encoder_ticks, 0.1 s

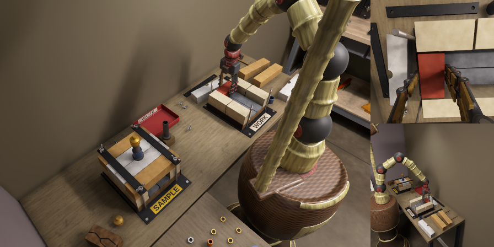R joints 1 14 35 95 0 36 -113, 562 -7 90, 0 -1 -100, -92 -39 0, 63. Torso joints 276. Base. Camera -327 612 981, 62 -26 -74, -39 -92 0
2056,2203,2451,3127,2042,2455,758,63,276,0,0,2048

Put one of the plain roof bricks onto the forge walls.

2054,2171,2433,3137,2038,2490,762,73,276,0,0,2048
